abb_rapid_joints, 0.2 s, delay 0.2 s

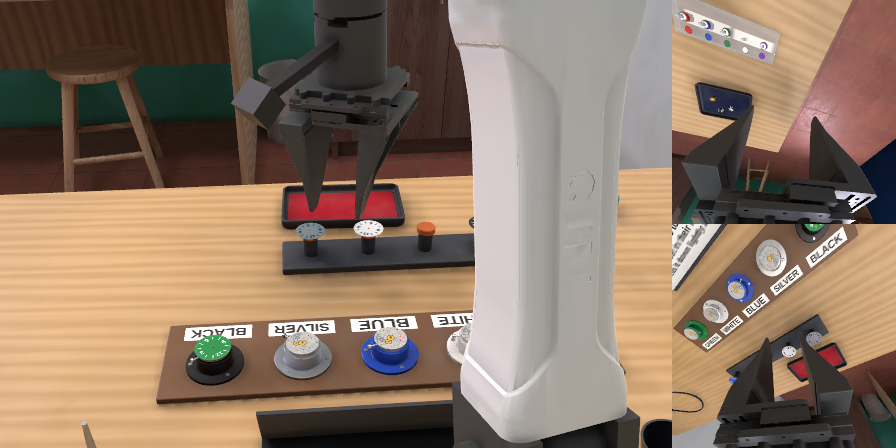R joints 8 16 91 76 91 38, 352 -234 903, -4 -2 -100, 49 87 -4, 38. L joints 0 22 79 77 90 2, 395 296 913, 3 0 -100, -4 100 0, 75. Camera -127 -162 1194, 83 -12 -54, -15 -99 -1
T_ROB_R: MoveAbsJ [8.0,15.9,90.8,76.0,90.8,37.6], vmax, fine, tool0;
T_ROB_R: g_MoveTo 38.0;
T_ROB_L: MoveAbsJ [0.3,22.4,79.1,77.0,89.8,2.4], vmax, fine, tool0;
T_ROB_L: g_MoveTo 75.0;

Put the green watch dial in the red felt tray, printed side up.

T_ROB_R: MoveAbsJ [12.7,9.9,99.9,72.0,90.5,56.9], vmax, fine, tool0;
